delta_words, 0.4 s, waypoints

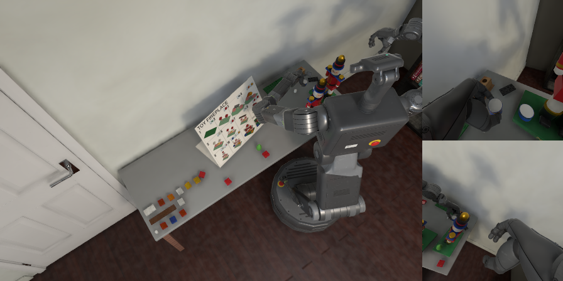R 715 1228 1101, -1 100 -1, -47 0 88, 38, tips 15 20 124, 24 73 125, 7 73 125, -10 40 66, -22 39 59. L 442 1604 1197, 50 87 -3, -6 0 -100, 16, tips 15 -25 124, 14 -68 125, 7 -44 67, -10 -41 60, -21 -40 54. Base. Camera 1684, -7 89 45, 100 8 0

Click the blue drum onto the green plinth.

R right 0 tipaway 0 close 1t500499500i500500500m500500500r500500499l501500500 L left 43 up 81 near 53 cw 7 close 15t503471490i505529489m500500496r499499497l500499498 B500500500
